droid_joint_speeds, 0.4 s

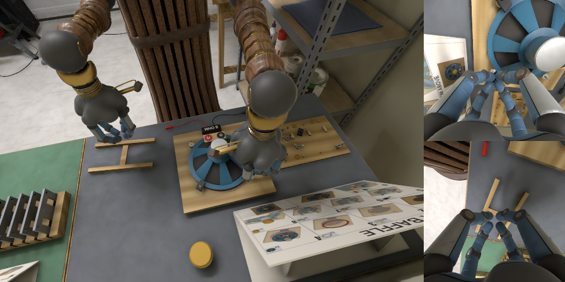R joints 9 -19 4 121 1 -101 28, 382 -313 103, 0 0 -100, 76 -64 0, 17, tips 0 -18 179, 18 0 179, 0 18 178, -18 0 179. L joints -21 21 -1 74 0 -94 63, 653 14 85, 0 0 -100, -76 -65 0, 13, tips 0 16 176, 12 1 177, 0 -16 177, -11 1 177. Torso joints 623. Base. Camera 860 -173 621, -53 18 -83, 39 92 -4

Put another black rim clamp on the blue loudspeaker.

[0.00, 0.00, 0.00, 0.00, 0.00, 0.00, 0.00, 0.92, 0.000, 0.000, 0.000, 0.000, 0.000, 0.000, 0.000, 0.000, 0.000, 0.000, 0.000, 0.000, 0.00, 0.01, 0.00, -0.07, 0.00, 0.06, -0.02, 1.00, 0.000, 0.000, 0.000, 0.000, 0.000, 0.000, 0.000, 0.000, 0.000, 0.000, 0.000, 0.000, 0.000, 0.000, 0.000, 0.000]
